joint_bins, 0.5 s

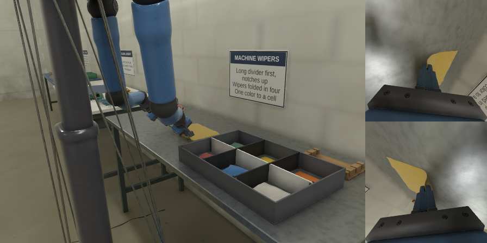R joints -54 12 64 -16 -30 -36, 446 229 49, 54 50 -68, -78 1 -62, 2. L joints 49 0 84 36 -68 -151, 443 447 50, 61 -14 -78, 79 0 61, 2. Torso joints 815. Base. Camera -247 -909 512, 49 82 -29, 85 -52 -5

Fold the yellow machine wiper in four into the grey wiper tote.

121 123 128 127 129 137 0 137 123 127 126 125 120 1 128 128 128 128
